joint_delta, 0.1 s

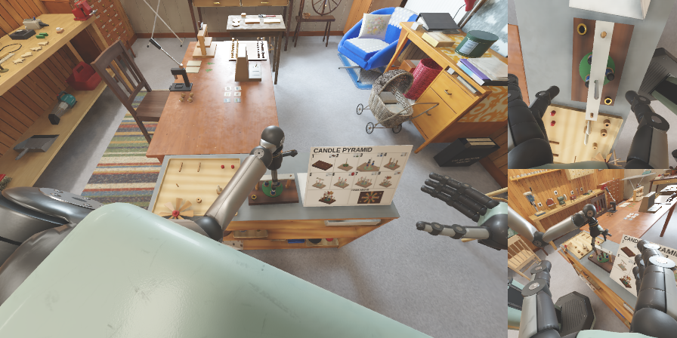R joints -29 68 32 116 -55 45 144, 426 -283 445, 25 93 -27, 94 -30 -14, 126, tips 0 -75 145, 23 74 147, 0 74 147, -23 74 147. L joints 15 -4 -12 93 3 -103 38, 556 115 163, 10 -5 -99, -88 -47 -6, 103, tips 0 62 145, 23 -102 129, 0 -59 147, -23 -103 129. Torso joints 871. Base. Head 22 56. Camera 120 24 835, 52 21 -83, 38 -93 0

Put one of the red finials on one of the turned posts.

L492509519541514478511485t500494500i500500500m500511500r500500500 B500500500 E500499
